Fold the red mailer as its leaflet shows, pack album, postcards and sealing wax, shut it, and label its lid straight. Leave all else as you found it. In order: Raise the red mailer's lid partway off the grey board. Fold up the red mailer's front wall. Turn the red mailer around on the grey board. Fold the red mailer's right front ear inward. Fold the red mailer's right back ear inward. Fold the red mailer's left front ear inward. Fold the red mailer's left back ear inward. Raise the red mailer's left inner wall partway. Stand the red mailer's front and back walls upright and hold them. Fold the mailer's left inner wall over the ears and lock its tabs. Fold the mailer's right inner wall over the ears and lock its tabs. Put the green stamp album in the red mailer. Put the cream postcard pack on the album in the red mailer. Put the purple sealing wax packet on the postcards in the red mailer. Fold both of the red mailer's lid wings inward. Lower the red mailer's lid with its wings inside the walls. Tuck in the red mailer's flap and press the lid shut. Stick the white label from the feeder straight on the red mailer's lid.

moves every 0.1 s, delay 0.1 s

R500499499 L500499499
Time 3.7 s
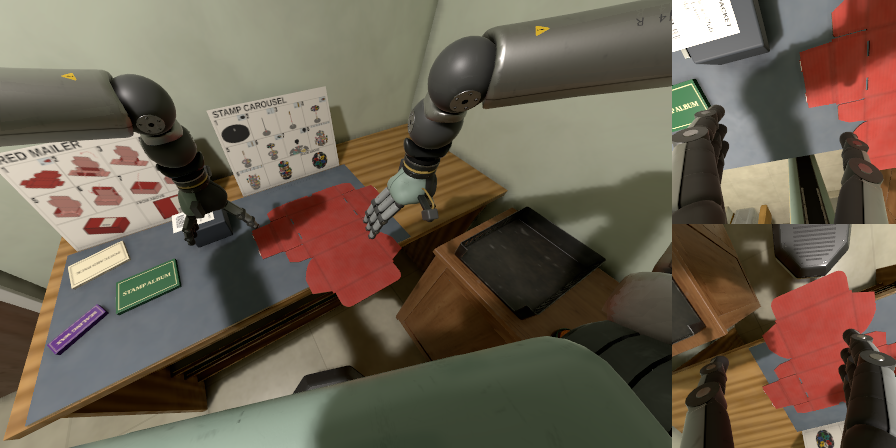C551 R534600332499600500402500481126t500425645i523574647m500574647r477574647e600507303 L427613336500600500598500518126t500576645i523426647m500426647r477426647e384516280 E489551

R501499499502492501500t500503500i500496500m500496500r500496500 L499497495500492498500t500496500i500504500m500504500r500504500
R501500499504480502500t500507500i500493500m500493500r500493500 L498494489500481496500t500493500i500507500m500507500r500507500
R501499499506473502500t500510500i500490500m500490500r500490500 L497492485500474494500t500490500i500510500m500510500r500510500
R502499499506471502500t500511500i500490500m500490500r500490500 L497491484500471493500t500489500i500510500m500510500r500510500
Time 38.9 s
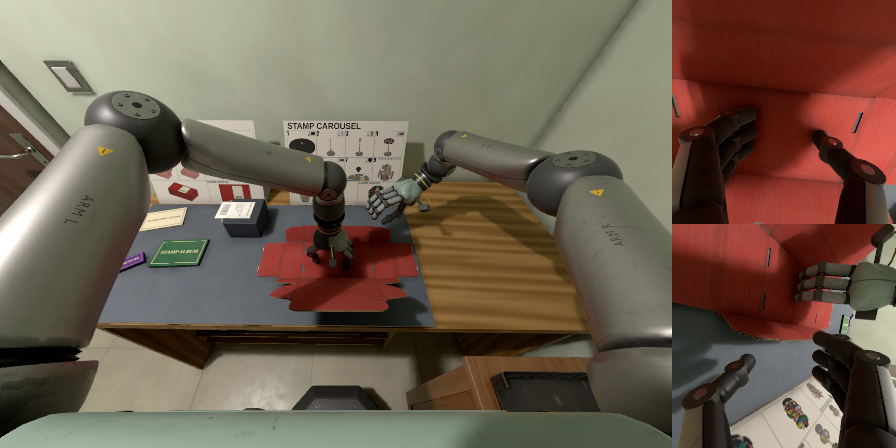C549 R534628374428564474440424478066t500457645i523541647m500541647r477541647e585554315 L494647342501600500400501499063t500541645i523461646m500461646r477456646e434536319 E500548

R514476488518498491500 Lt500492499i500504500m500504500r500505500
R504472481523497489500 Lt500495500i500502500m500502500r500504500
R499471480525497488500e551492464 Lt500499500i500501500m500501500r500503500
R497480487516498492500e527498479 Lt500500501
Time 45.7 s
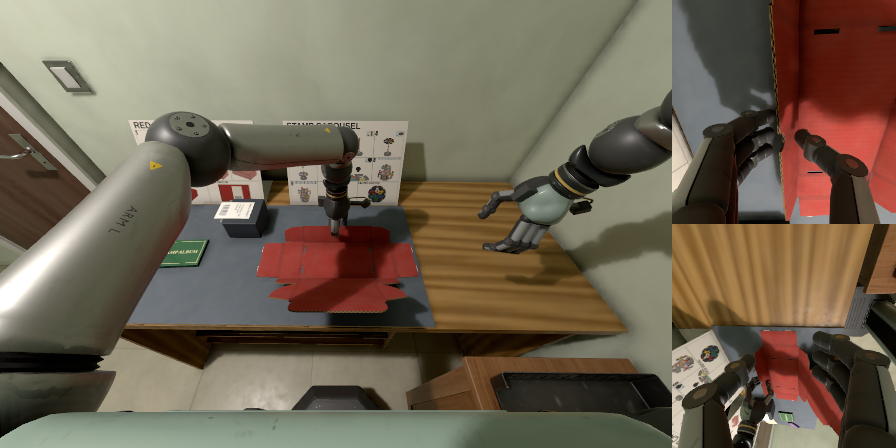C549 R584595330475595517499517402066t500457645i523541647m500541647r477541647e638536254 L498640367500600500487500401020t500521644i523483646m500482646r477481646e446542319 E500548

Lt500496500i500505500m500505500r500504500
Lt500496500i500505500m500505500r500504500
Lt500496500i500505500m500505500r500504500
Lt500496500i500505500m500505500r500504500
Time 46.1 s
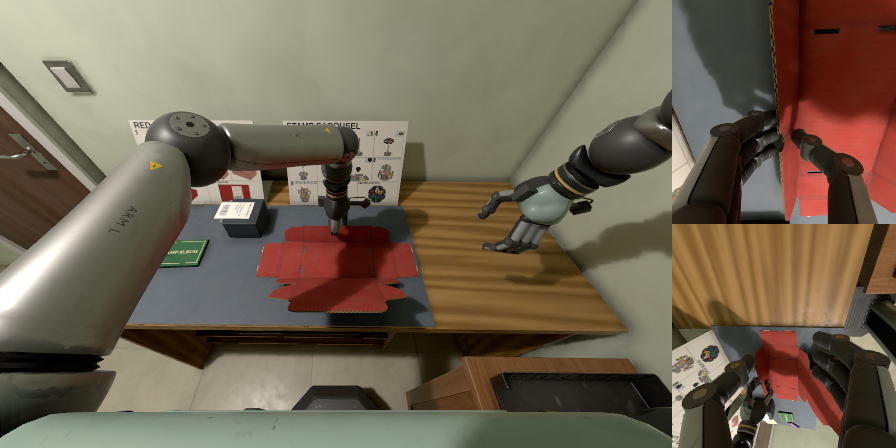C549 R584595330475595517499517402066t500457645i523541647m500541647r477541647e638536254 L498640367500600500487500401011t500517644i523488647m500488647r477486646e446542319 E500548

Lt500496500i500505500m500505500r500504500
Lt500496500i500505500m500505500r500504500
Lt500501501i500500499r500504501
Lt500502500i500500499r500504500
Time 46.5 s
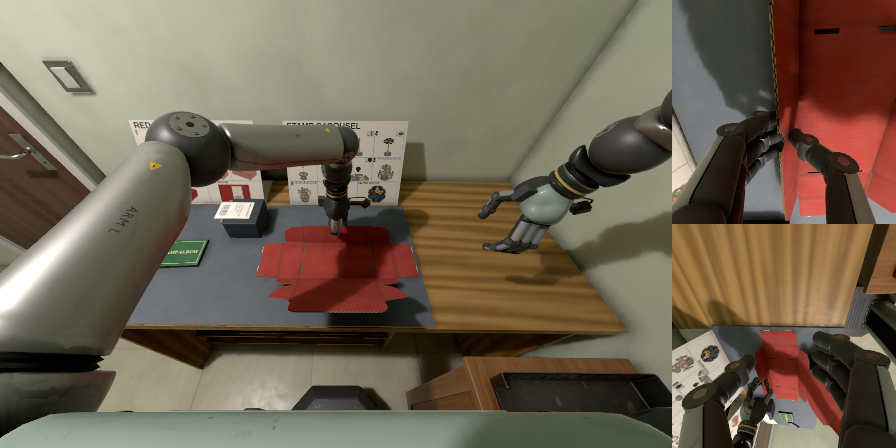C549 R584595330475595517499517402066t500457645i523541647m500541647r477541647e638536254 L498640367500600500487500401002t500513645i523492647m500493647r477490646e446542319 E500548

Lm500501500r500505500
Lt500493498i500505499m500503499r500502499
Lt500486494i500508497m500506497r500504497
Lt500482492i500511496m500510495r500506496
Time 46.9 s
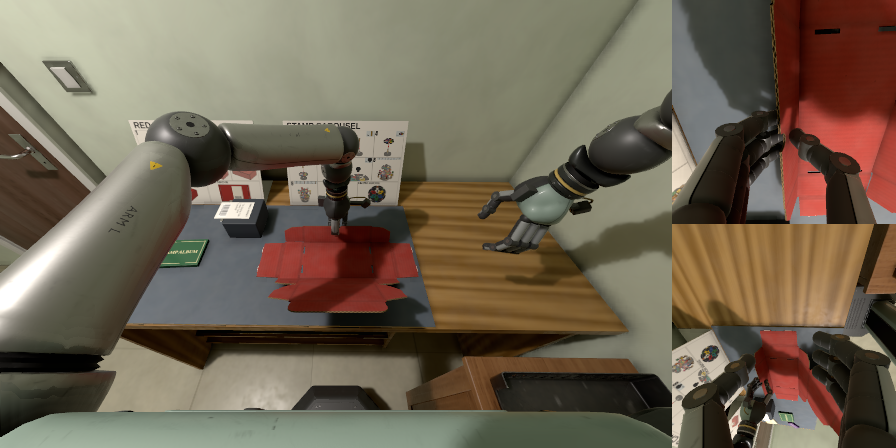C549 R584595330475595517499517402066t500457645i523541647m500541647r477541647e638536254 L498640367500600500487500401002t500514645i523492647m500495647r477494647e446542319 E500548

hold
Lr500504498
hold
hold
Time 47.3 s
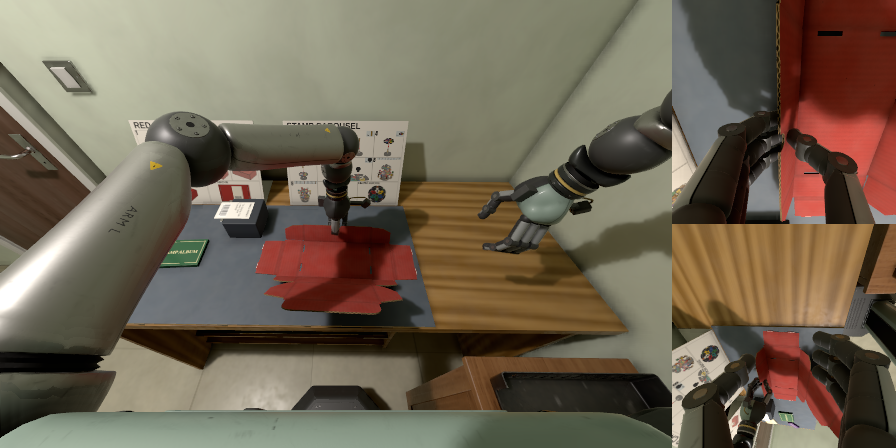C549 R584595330475595517499517402066t500457645i523541647m500541647r477541647e638536254 L498640367500600500487500401000t500511644i523494646m500495646r477496645e446542319 E500548

Lt500486494
hold
L499500499
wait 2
L503497491500501500500
L507495484500504500500
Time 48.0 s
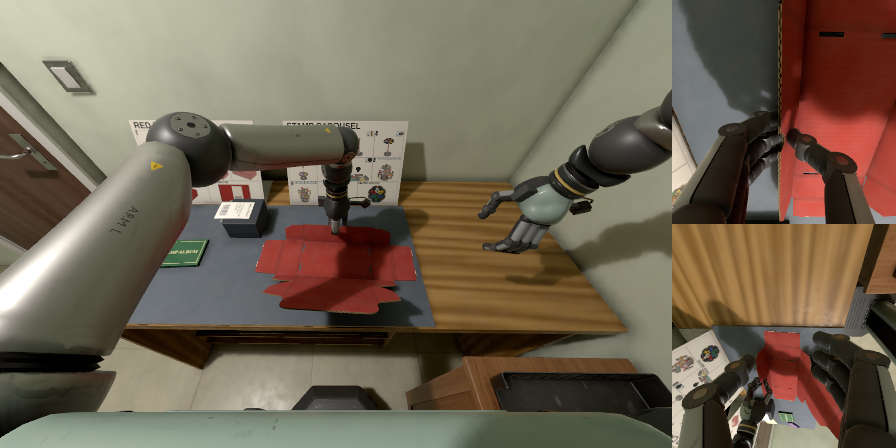C549 R584595330475595517499517402066t500457645i523541647m500541647r477541647e638536254 L498640367500600500487500401000t500511644i523494646m500495646r477495645e447542319 E500548

L509496486500510500500
L510498493500515500500
L510499496500518500500
L510499496500518499500
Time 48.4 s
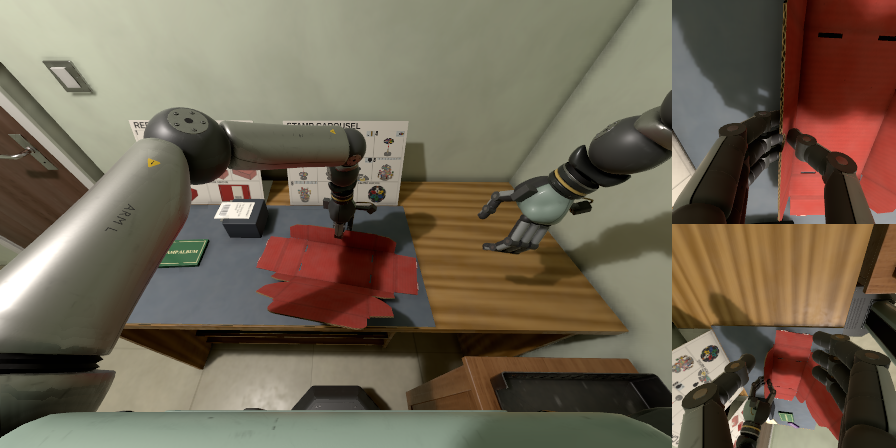C549 R584595330475595517499517402066t500457645i523541647m500541647r477541647e638536254 L503639363500600500474500404000t500511644i523494646m500495646r477495645e448540319 E500548

L509499495500518499500
L508500494500519500500e511494497
L508500493500519500500
L508498493501518500500
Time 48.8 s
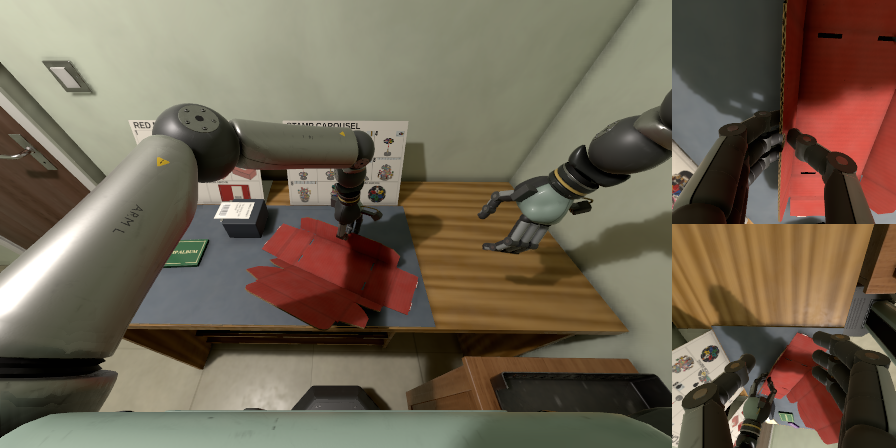C549 R584595330475595517499517402066t500457645i523541647m500541647r477541647e638536254 L507639361500600500448500415000t500511644i523494646m500495646r477495645e452538318 E500548

L507499492500518500500
L506499492500518499500
L506499492500518499500
L505499491500517500500
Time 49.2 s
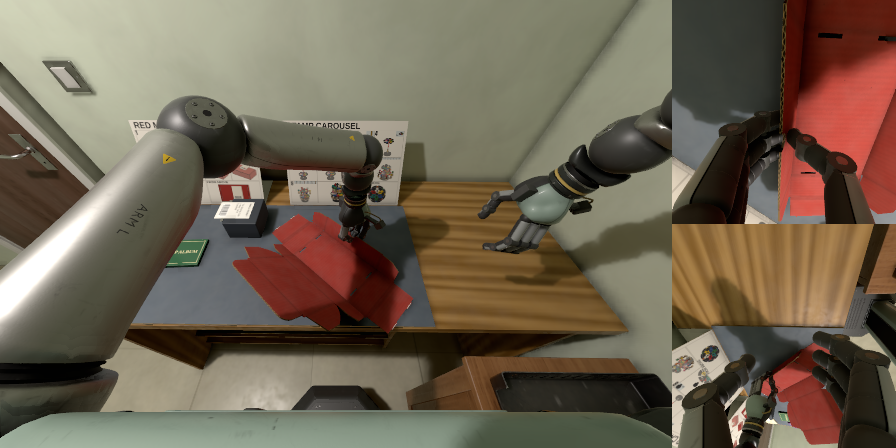C549 R584595330475595517499517402066t500457645i523541647m500541647r477541647e638536254 L511639358500600500426500432000t500511644i523494646m500495646r477495645e454536317 E500548

L505499490500518500500
L505499490500518500500
L504499488500518500500
L504499486500518499500e505491497
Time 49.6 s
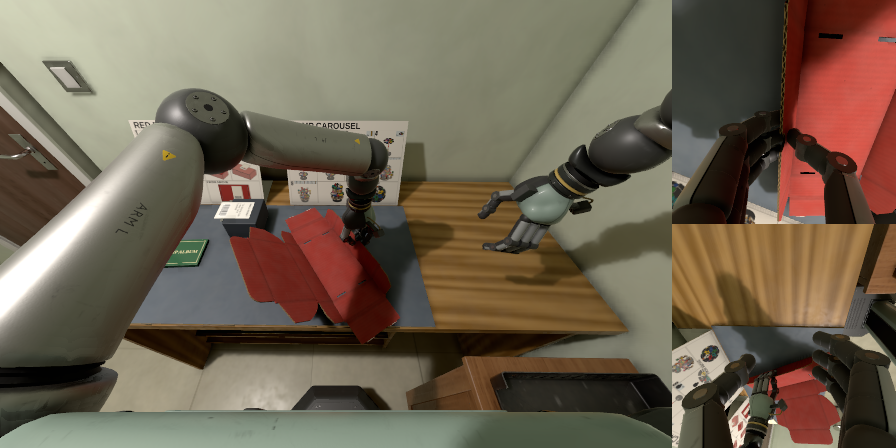C549 R584595330475595517499517402066t500457645i523541647m500541647r477541647e638536254 L513639354500600500411500455000t500511644i523494646m500495646r477495645e456534316 E500548

L502499484500518499500e502492498
L502499482500518500500e501493498
L501499485500518500500
L501500488500518500500
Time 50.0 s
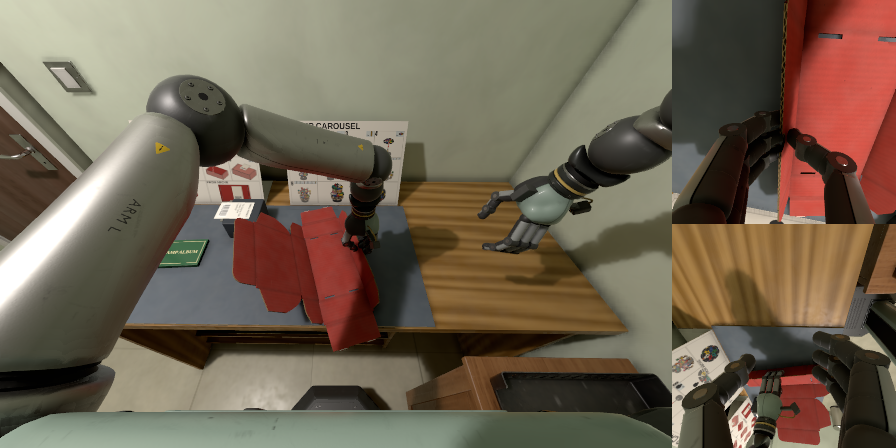C549 R584595330475595517499517402066t500457645i523541647m500541647r477541647e638536254 L515639348500600500402500481000t500511644i523494646m500495646r477495645e456530315 E500548

L500500489500518500500
L499499489500518499500
L498499489500518499500
L497499488500518500500
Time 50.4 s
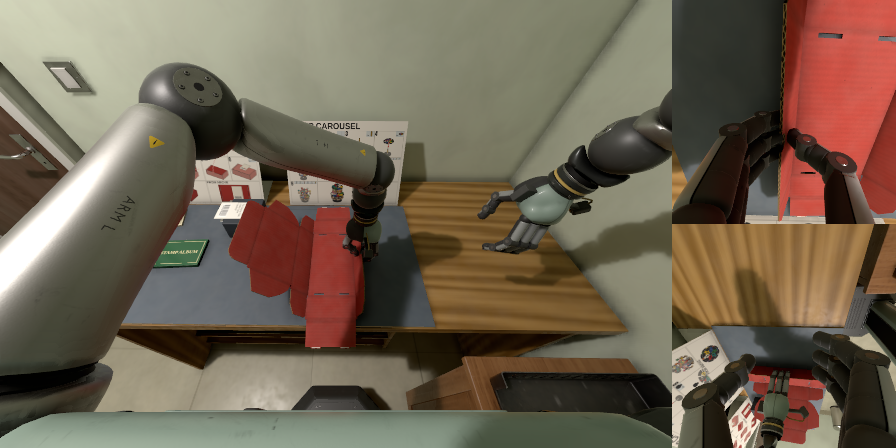C549 R584596330475595517499517402066t500457645i523541647m500541647r477541647e638536254 L515639343500600500400500509000t500511644i523494646m500495646r477495645e456527315 E500548

L498499488500518500500e504492496
L497499489500518500500
L496499489500518500500
L495499489500518500500
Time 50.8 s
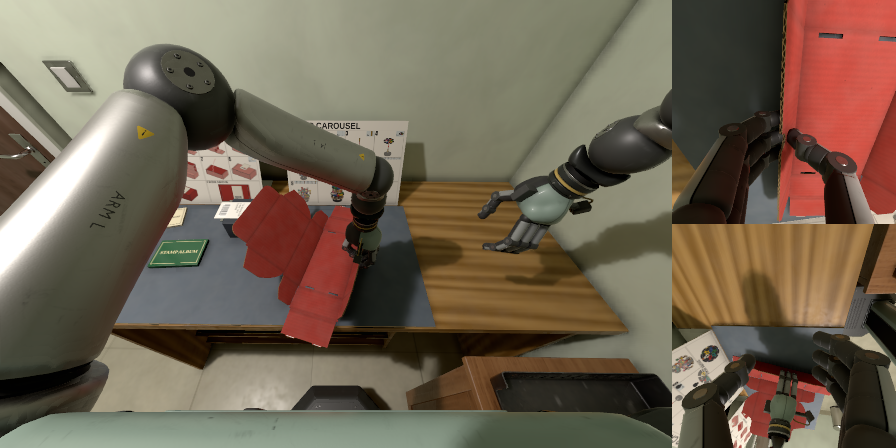C549 R584595330475595517499517402066t500457645i523541647m500541647r477541647e638536254 L515639338500600500407500536000t500511644i523494646m500495646r477495645e456523313 E500548

L494500489500518500500
L494499490500518500500e494501502
L494499491500518500500
L493500490499518500500i500509496r500505498
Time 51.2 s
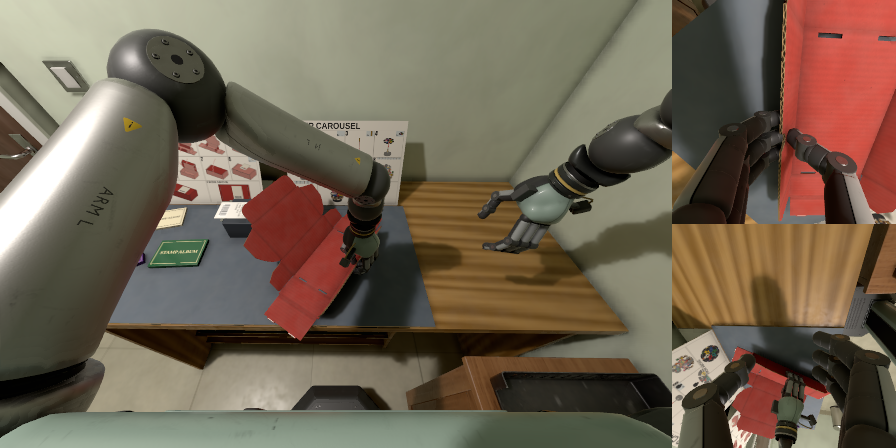C549 R584595330475595517499517402066t500457645i523541647m500541647r477541647e638536255 L513639334500600500420500560000t500511644i523494646m500495646r477495645e454522313 E500548

L492499491500518500500
L492499492500518500500
L491499492500519500500
L491499493500518500500
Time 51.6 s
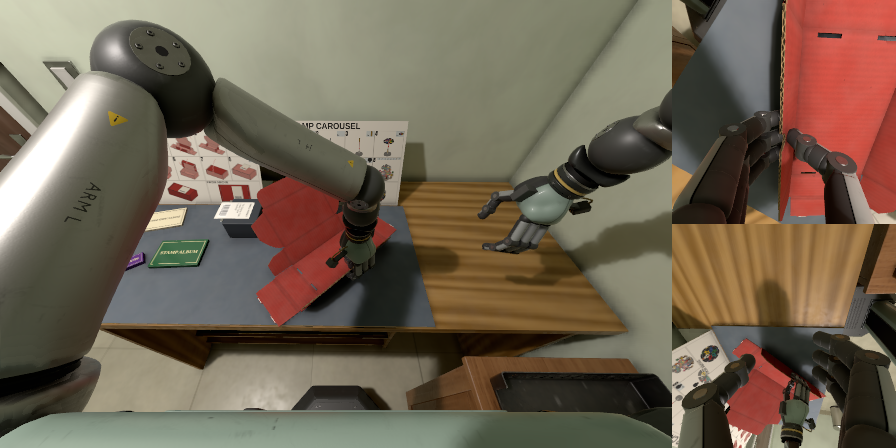C549 R584596330475595517499517402066t500457645i523541647m500541647r477541647e638536254 L510639331500600500439500580000t500511644i523494646m500495646r477495645e452519312 E500548

L490499493499518500500
L490500493499518500500
L490499494500518500500
L490499495500518499500
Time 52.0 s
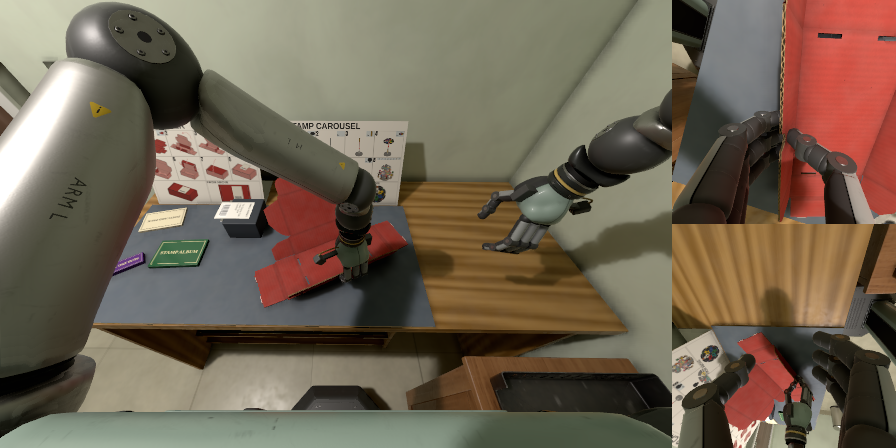C549 R584595330475595517499517402066t500457645i523541647m500541647r477541647e638536254 L506639328499600500464500593000t500511644i523494646m500495646r477495645e450516311 E500548

L489499496500518500500e491501502
L488500496500518500500
L488500497500518500500
L489499496500517500500e493500500
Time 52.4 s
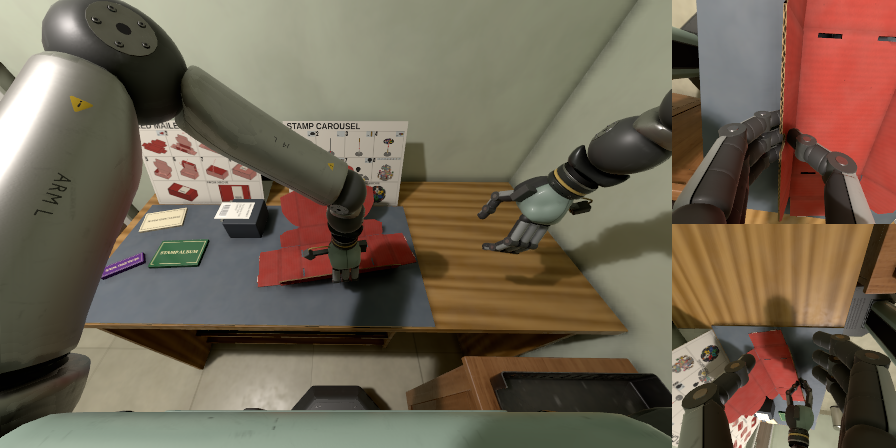C549 R584596330475595517499517402066t500457645i523541647m500541647r477541647e638536254 L502639326500600500490500600000t500511644i523494646m500495646r477495645e447515311 E500548

L493499489500513500500e490504503
L495499482500508500500
L497500487
hold
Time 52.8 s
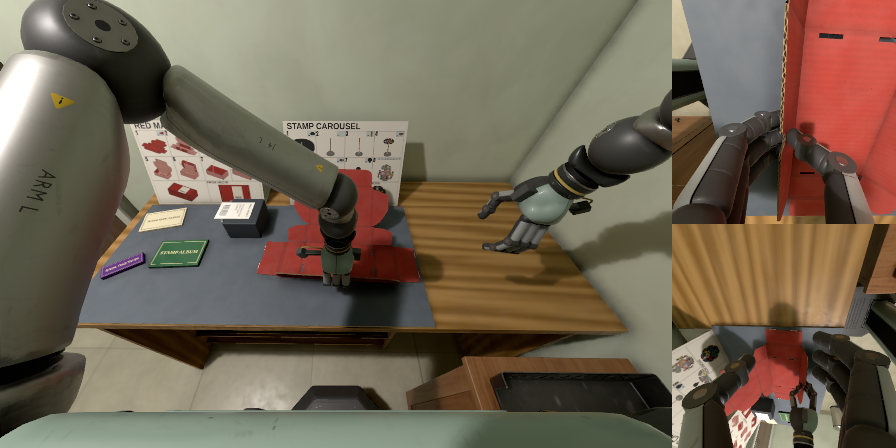C549 R584596330475595517499517402066t500457645i523541647m500541647r477541647e638536254 L498639322500600500510500599000t500511644i523495646m500495646r477495645e443515312 E500548

L499499498
hold
Lt500490495i500507496m500507497r500504498
Lt500497499i500502499m500502499r500501500
Lt500501500i500499500m500499500r500499500
hold
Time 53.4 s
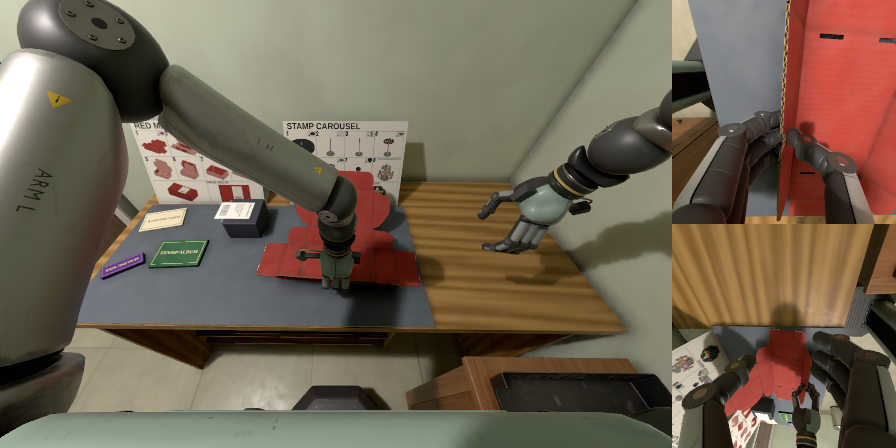C549 R584596330475595517499517402066t500457645i523541647m500541647r477541647e638536254 L498639321500600500511500599000t500512644i523494646m500495647r477494645e443515312 E500548

Lt500501500i500499500m500499500r500499500
Li500499500r500499500
Lt500503500i500497500m500497500r500497500
Lt500508500i500492500m500492500r500492500
Lt500512500i500488500m500487500r500488501
Lt500513500i500486500m500485500r500486501
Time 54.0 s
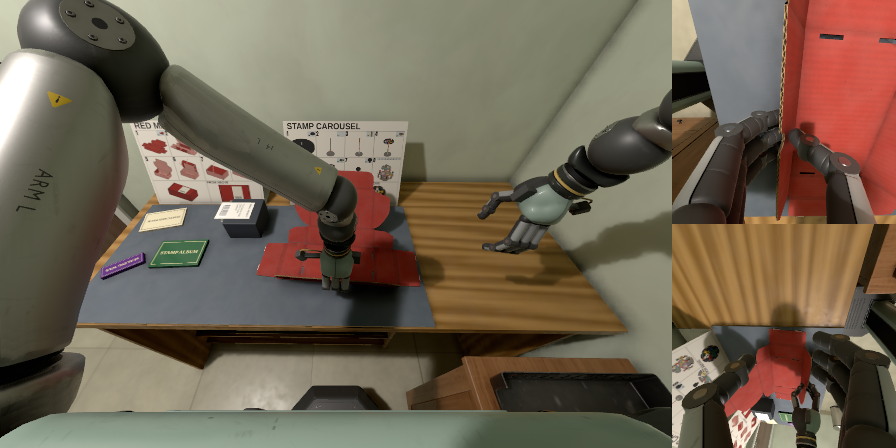C549 R584596330475595517499517402066t500457645i523541647m500541647r477541647e638536254 L498639321500600500511500599007t500515645i523490646m500491647r477491645e443515312 E500548

Lt500511500i500488500m500487500r500487501
Lt500506500i500492500
Lt500502500
hold
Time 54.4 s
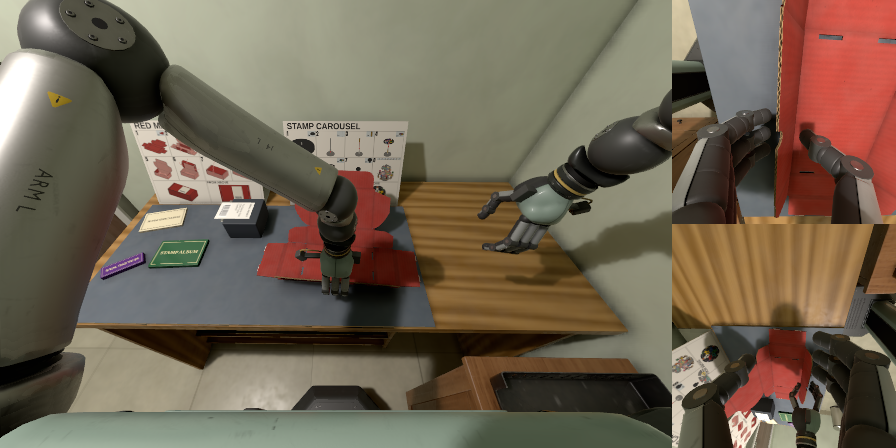C549 R584596330475595517499517402066t500457645i523541647m500541647r477541647e638536254 L498639321500600500511500599034t500528645i523476647m500476647r477476647e443515312 E500548

hold
hold
L499481499
L499463499
L499456499
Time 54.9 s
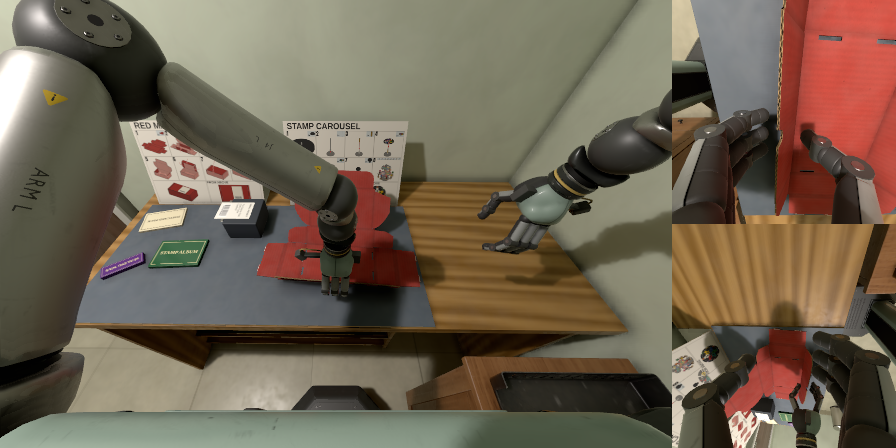C549 R584596330475595517499517402066t500457645i523541647m500541647r477541647e638536254 L498636321500600500511500599036t500528645i523474647m500474647r477474647e442513311 E500548

L499460498
L499475499
hold
hold
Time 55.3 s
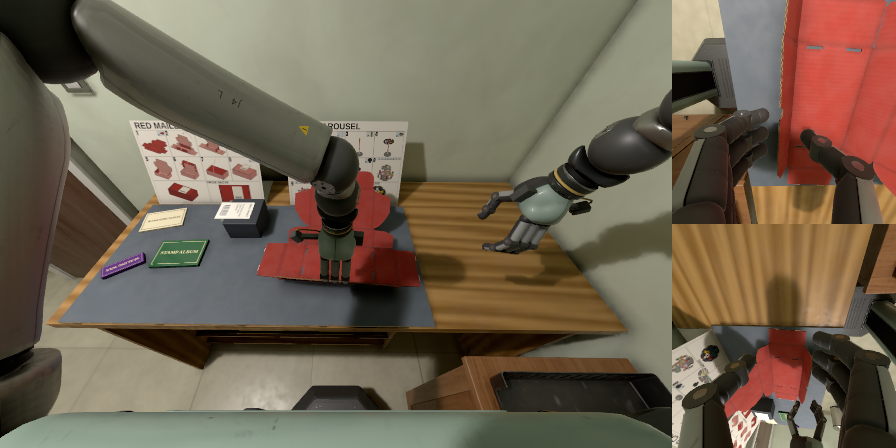C549 R584596330475595517499517402066t500457645i523541647m500541647r477541647e638536255 L498620321500600500511500599036t500528645i523474647m500474647r477474647e437504306 E500548

hold
hold
L499499498
B496500500
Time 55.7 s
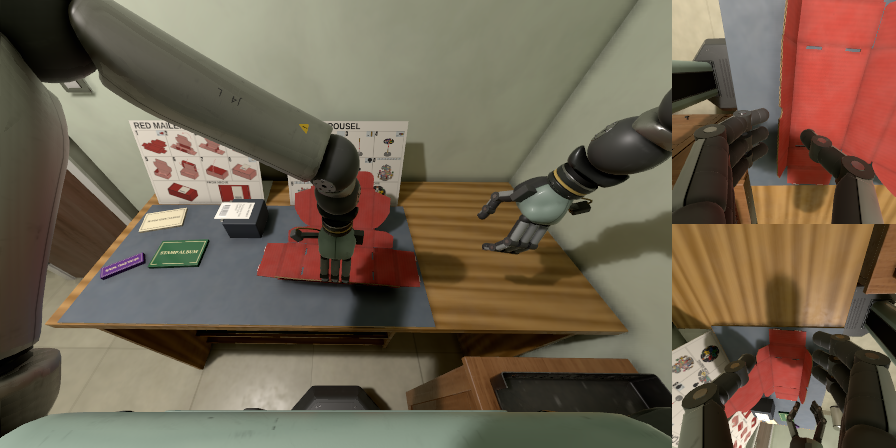C549 R584596330475595517499517402066t500457645i523541647m500541647r477541647e638536254 L498620321500600500511500599036t500528645i523474647m500474647r477474647e437504305 E500548

B485500500
B474500500
B472500500
B482500500
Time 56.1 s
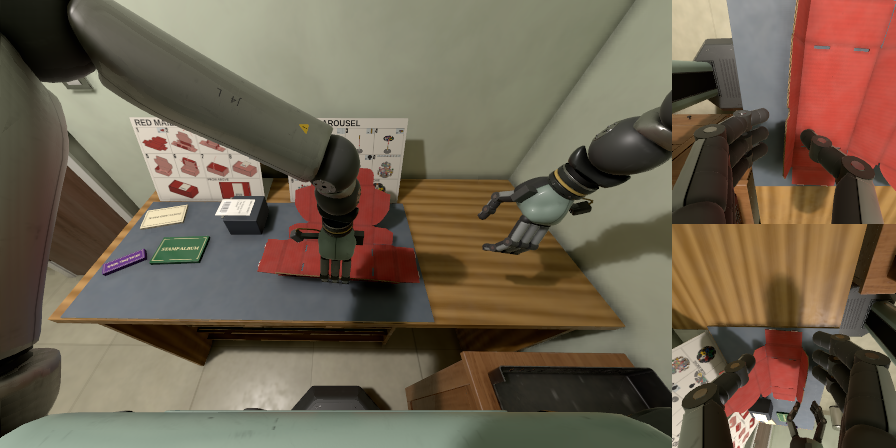C549 R584596329475595516499517401066t500457645i523541647m500541647r477541647e638536252 L498621320500600499511501599036t500528645i523474647m500474647r477474647e437504303 E500548

hold
hold
hold
hold
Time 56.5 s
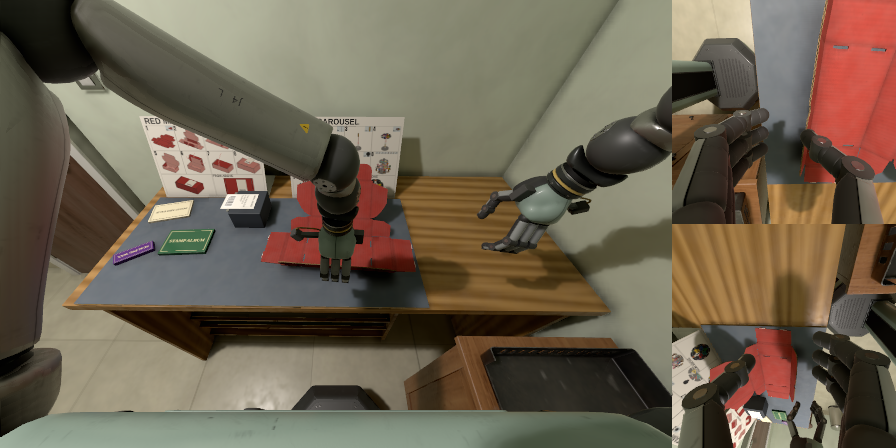C548 R584595331475595518499518402066t500457645i523541647m500541647r477541647e638536258 L498620323500600501511499599036t500528645i523474647m500474647r477474647e438504309 E500548

hold
hold
hold
hold
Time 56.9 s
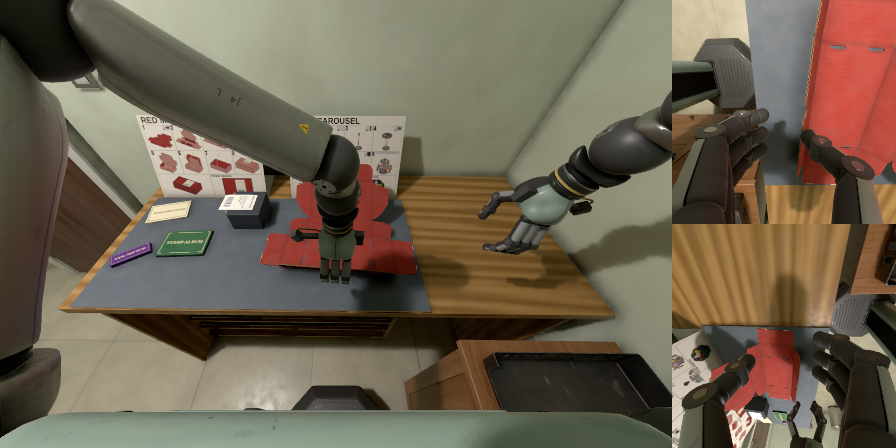C549 R584596330475595517499517402066t500457645i523541647m500541647r477541647e638536254 L498620321500600500511500599036t500528645i523474647m500474647r477474647e437504305 E500548

hold
L499502501502500500500m500501500r500501500
L497510503512500499500t500497500i500504500m500504500r500504500
L496519506522499498500t500495500i500505500m500505500r500505500
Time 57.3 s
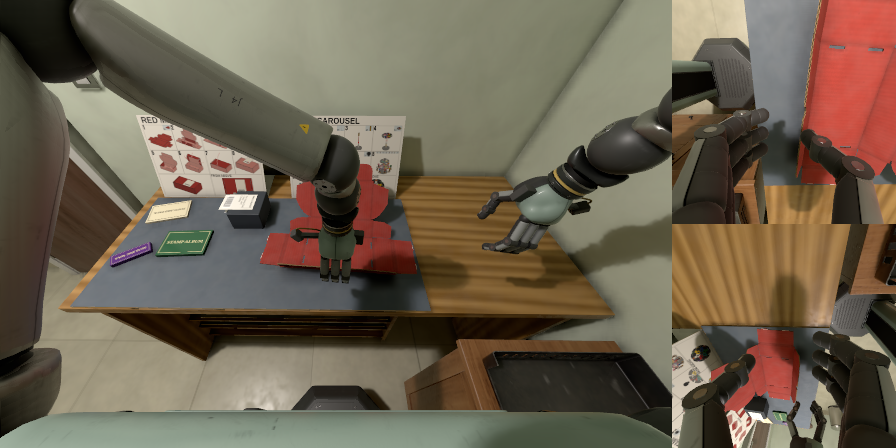C549 R584596330475595517499517401066t500457645i523541647m500541647r477541647e638536254 L498621321500600501511499599036t500528645i523474647m500474647r477474647e438504305 E500548

L496524508526499498500i500504500
L497524510526499497500t500498500i500501500r500502500
L499523510518499498500t500490497i500505498m500506498r500506498e527514506
L499521510510500499500t500499500i500501500m500501500r500501500e520516507
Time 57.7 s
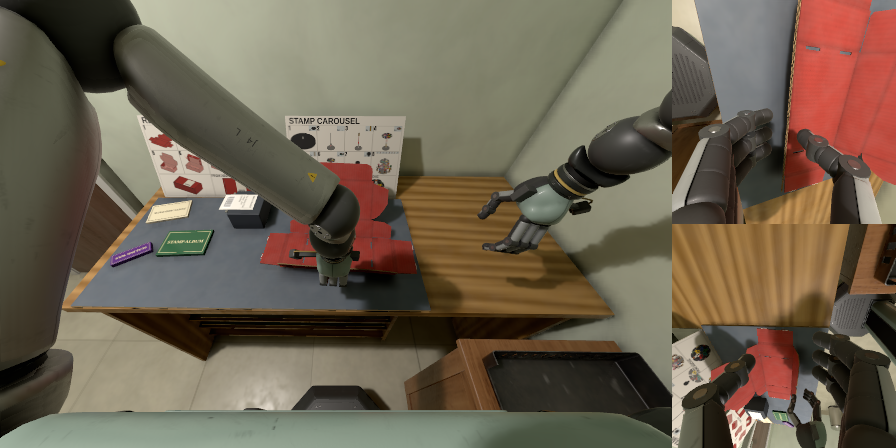C549 R584596330475595517499517402066t500457645i523541647m500541647r477541647e638536255 L497630327503593536508464593027t500524645i523478647m500479647r477479647e446507307 E500548

L499520509t500494498i500503499m500503499r500503499e511517508
L499518508t500503502i500498501m500497501r500497501e506516508
L499511504
Lr500498501
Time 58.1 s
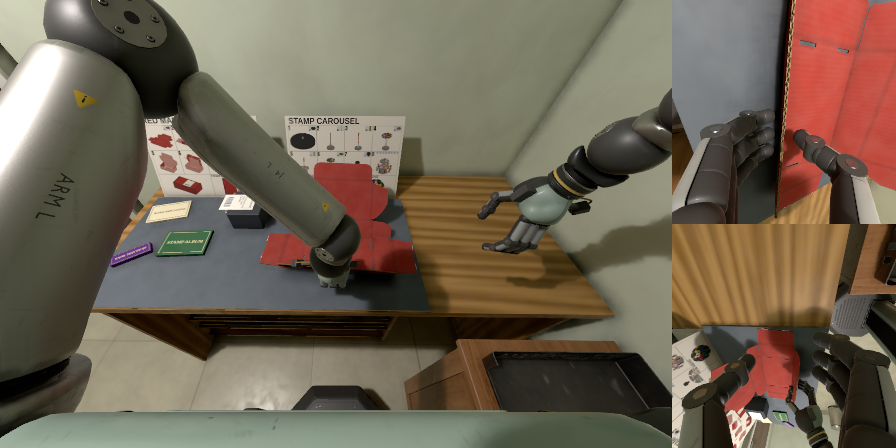C549 R584596330475595517499517402066t500457645i523541647m500541647r477541647e638536255 L497640331503590544508456590021t500520644i523481646m500481646r477481646e451514310 E500548

L499500499t500501500m500499500
hold
L499499499t500497500i500501500m500502500r500502500
Lt500495500i500505500m500505500r500506500
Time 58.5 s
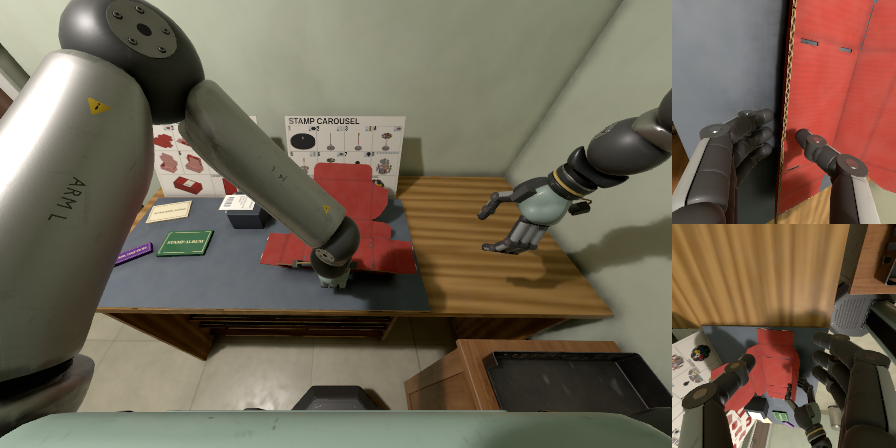C549 R584596330475595517499517402066t500457645i523541647m500541647r477541647e638536255 L497641331504590544508456590026t500522645i523479647m500479647r477479647e452515311 E500548

hold
Lt500495500i500505500m500505500r500506500
Lt500495500i500505500m500505500r500506500
Lt500495500i500505500m500505500r500506500
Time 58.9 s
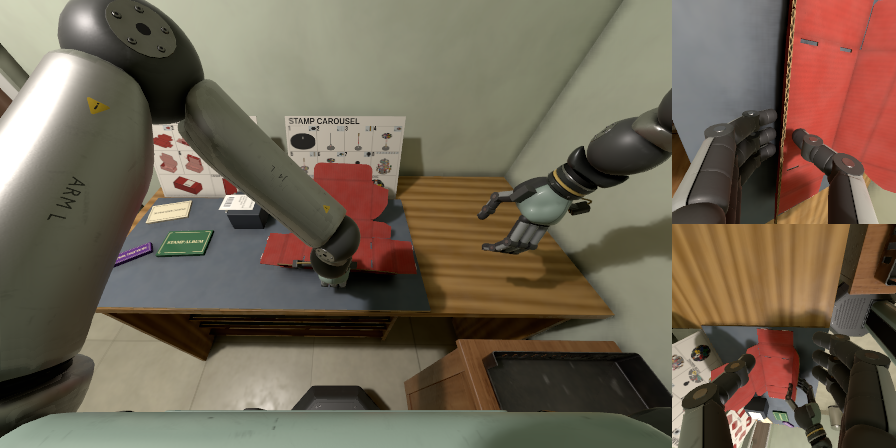C549 R584596330475595517499517402066t500457645i523541647m500541647r477541647e638536254 L497641331504590543508456590018t500519645i523483647m500483647r477484647e452515310 E500548

Lt500495500i500505500m500505500r500506500
Lt500495500i500505500m500505500r500506500
Lt500495500i500505500m500505500r500506500
Lt500495500i500505500m500505500
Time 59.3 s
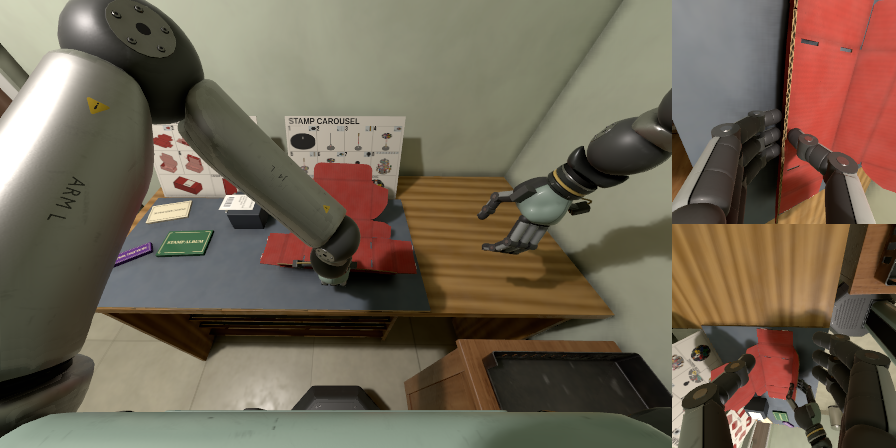C549 R584596330475595517499517402066t500457645i523541647m500541647r477541647e638536254 L497641331504590543508456590007t500513645i523488647m500489647r477490647e452515311 E500548

Lt500497500i500505500m500505500r500502499
Lt500496498i500501499m500502499r500504498
Lt500490495i500504498m500504498r500507497
Lt500484491i500507496m500507496r500510495
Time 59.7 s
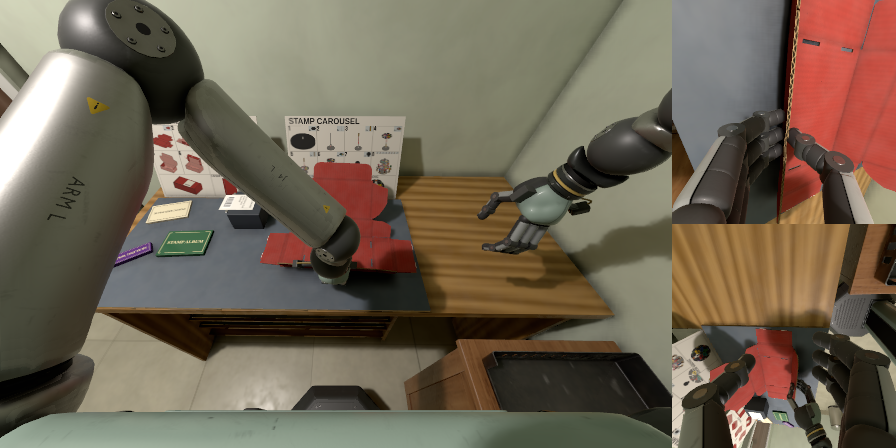C549 R584596330475595517499517402066t500457645i523541647m500541647r477541647e638536254 L497641331504590543508456590000t500511646i523493647m500493647r477493647e452515311 E500548

Lt500484491m500508496
Lt500484492i500508496r500511495
L499499497500499500500i500508497r500510496
L501499492500497500500
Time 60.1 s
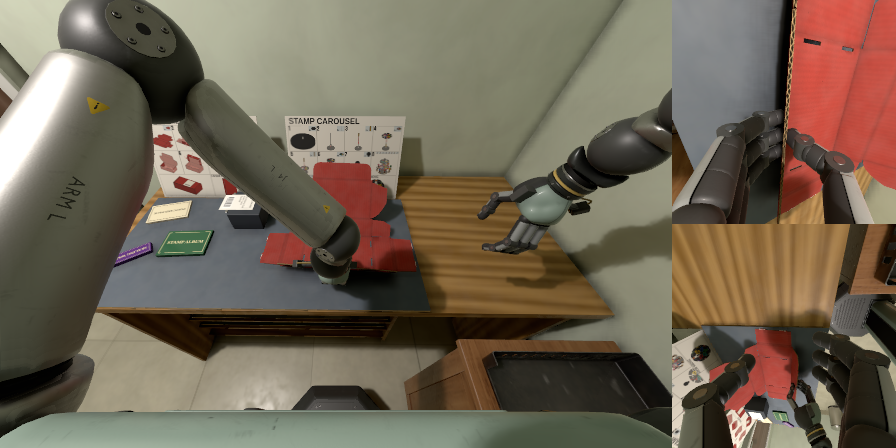C549 R584596330475595517499517402066t500457645i523541647m500541647r477541647e638536254 L497641331504590543508456590000t500509644i523493646m500493646r477494647e452515311 E500548

L503499488501495499500
L503499486501494499500e511506500
L502499487500494500500e508507501
L501500492e504505501
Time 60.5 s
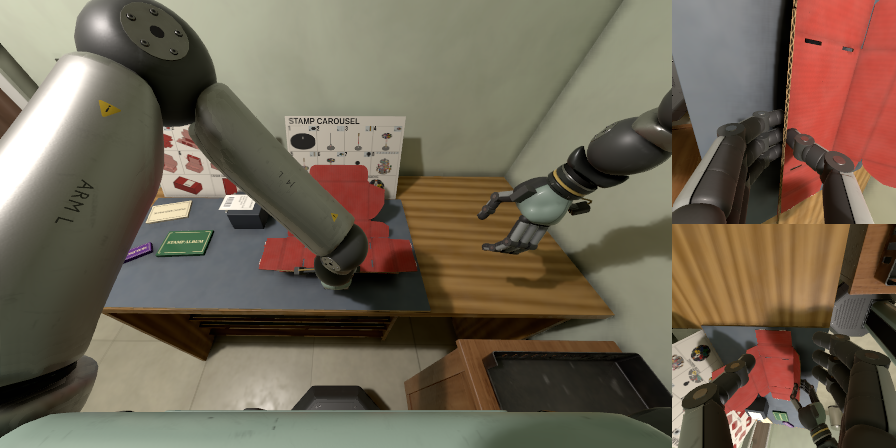C549 R584596330475595517499517402066t500457645i523541647m500541647r477541647e638536254 L498640327501590544502456590000t500509644i523493646m500493646r477494647e455516310 E500548

hold
hold
hold
Lt500490495i500505498m500505498r500507497
Lt500498499i500501499m500501499r500502499
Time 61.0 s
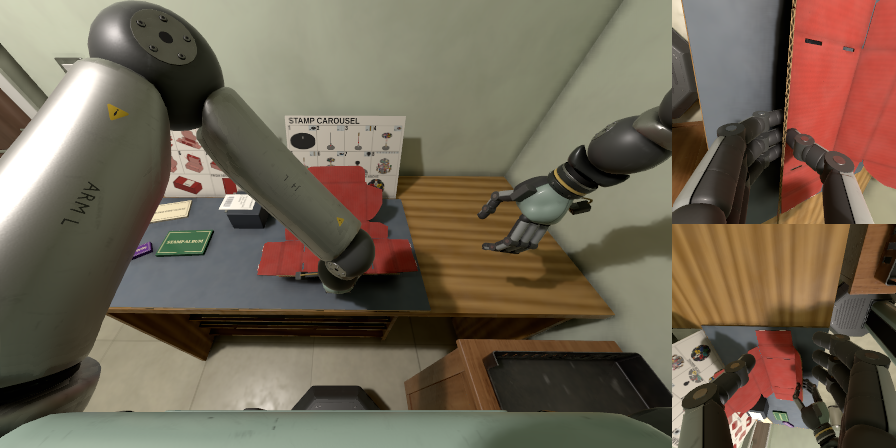C549 R584596330475595517499517402066t500457645i523541647m500541647r477541647e638536255 L499640325500590544500456590000t500509644i523493646m500493646r477494647e456517310 E500548

Lt500501500i500499500m500499500r500499500
hold
Lt500501500i500499500m500499500r500499500
Li500499500m500499500r500499500
Lt500504500i500496500m500496500r500496500
Lt500508500i500493500m500492500r500491500
Lt500511500i500490500m500489500r500488499
Li500491500m500491500
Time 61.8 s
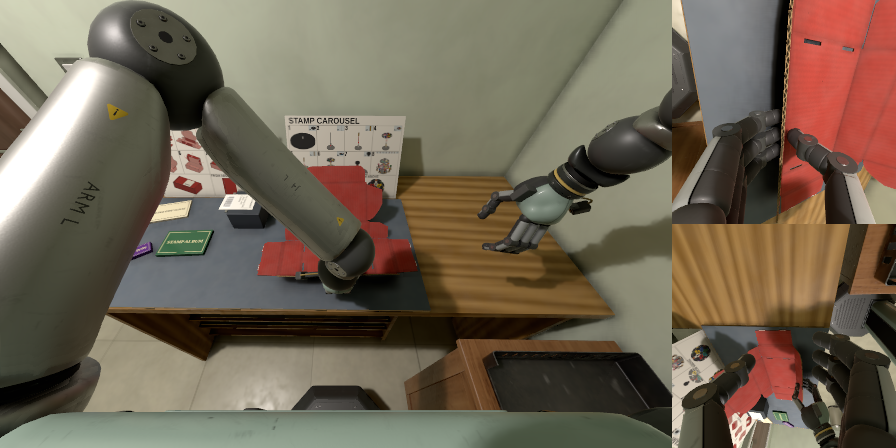C549 R584596330475595517499517402066t500457645i523541647m500541647r477541647e638536255 L499640326500590544500456590005t500513645i523489646m500490646r477490647e456516310 E500548

Lm500494500
Lr500497500
hold
hold
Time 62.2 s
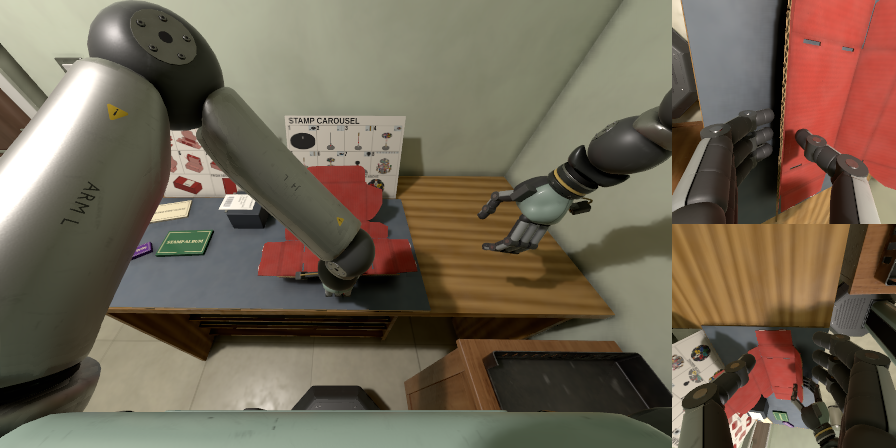C549 R584596330475595517499517402066t500457645i523541647m500541647r477541647e638536255 L499640326500590544500456590025t500523645i523479646m500479646r477479646e456516310 E500548

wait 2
L499490495t500503500i500497500m500497500r500497500
L499481490t500506500i500493500m500494500r500494500
L499477488t500507500i500493500m500493500r500493500
L499476490
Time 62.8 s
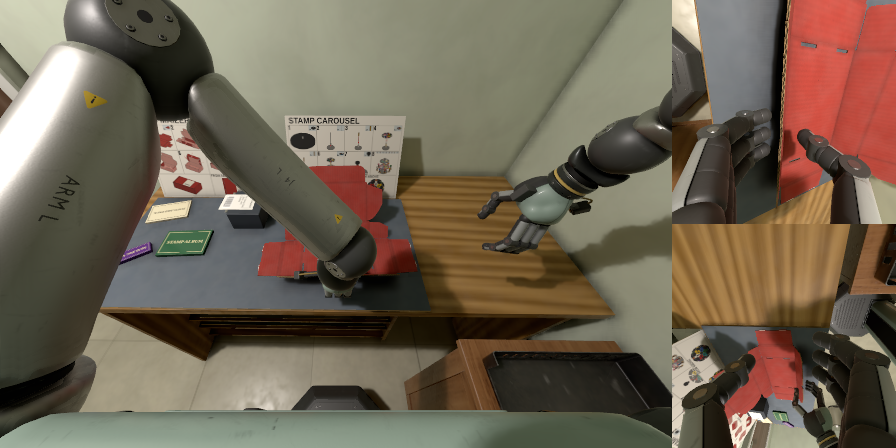C549 R584596330475595517499517402066t500457645i523541647m500541647r477541647e638536254 L499635323500590544500456590032t500526645i523476647m500476647r477476646e455513309 E500548

L499471494
L499468497
L499479499
L499493499
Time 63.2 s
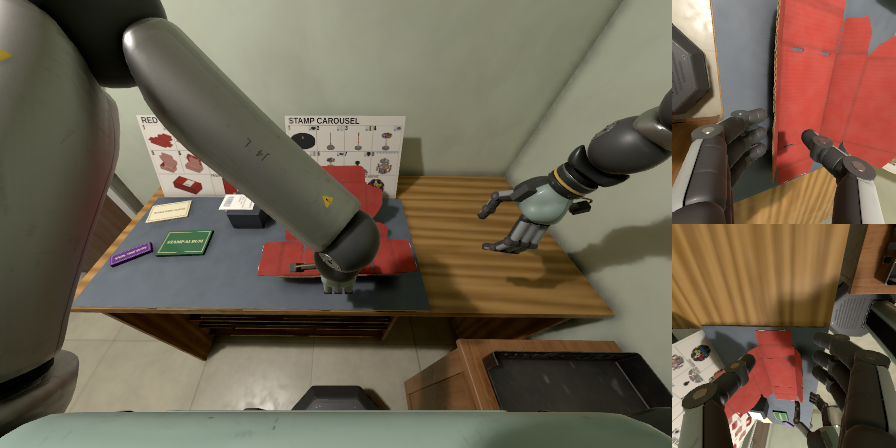C549 R584596330475595517499517402066t500457645i523541647m500541647r477541647e638536255 L499623321500590544500456590040t500530645i523472647m500472647r477472646e451505305 E500548

hold
hold
hold
B499500500
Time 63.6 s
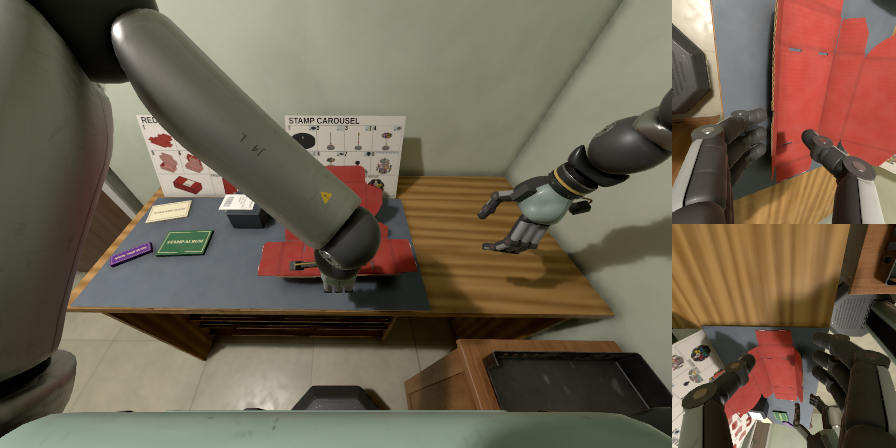C549 R584596330475595517499517402066t500457645i523541647m500541647r477541647e638536255 L499623321500590544500456590040t500530645i523472647m500472647r477472646e450504304 E500548

B494500500
B486500500
B485500500
R499497495 B491500500
